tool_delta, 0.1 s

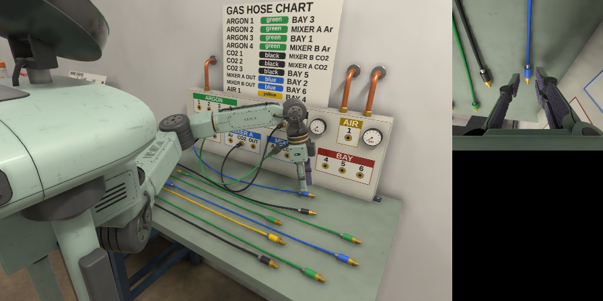R 253 470 784, 21 97 -9, 38 0 93, 30. Base. Camera 519, 0 41 91, 100 1 0

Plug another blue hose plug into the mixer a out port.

R507500521 B500500500
